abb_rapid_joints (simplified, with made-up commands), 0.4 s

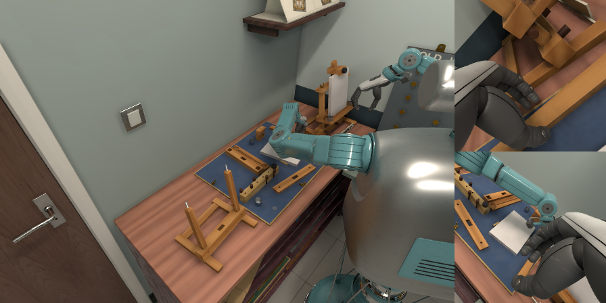R joints 104 1 -75 69 102 -73 -3, 468 127 1116, -16 -1 -99, 25 97 -5, 30, tips 15 25 124, 24 70 126, 7 70 125. L joints 56 40 -40 60 66 -55 -21, 635 359 840, 1 0 -100, -92 39 -1, 38, tips 15 -21 124, 24 -73 126, 7 -73 126. Torso joints 297. Base. Camera -570 392 1696, 74 23 -64, 25 -97 -6
T_ROB_R: MoveAbsJ [103.9,0.7,-75.4,69.3,101.7,-72.6,-3.2], v10, fine, tool0;
T_ROB_R: g_MoveTo 30.2;
T_ROB_R: Set_thumb [14.9,24.6,124.1];
T_ROB_R: Set_index [23.8,69.5,125.8];
T_ROB_R: Set_middle [6.7,70.0,125.3];
T_ROB_L: MoveAbsJ [56.0,39.9,-39.8,60.2,65.9,-54.8,-20.6], v10, fine, tool0;
T_ROB_L: g_MoveTo 37.5;
T_ROB_L: Set_thumb [15.1,-20.5,124.3];
T_ROB_L: Set_index [24.0,-72.9,125.7];
T_ROB_L: Set_middle [6.8,-73.2,125.7];
Set_torso [296.6];
Set_base [0.0,0.0,0.0];

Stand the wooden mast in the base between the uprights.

T_ROB_R: Set_thumb [14.8,24.7,124.1];
T_ROB_R: Set_index [23.8,69.3,125.7];
T_ROB_R: Set_middle [6.9,70.2,125.6];
T_ROB_L: MoveAbsJ [55.2,38.7,-39.8,57.7,66.1,-52.9,-22.5], v50, fine, tool0;
T_ROB_L: Set_thumb [15.4,-20.5,124.4];
T_ROB_L: Set_index [24.0,-73.0,125.6];
Set_base [-0.1,0.2,0.0];
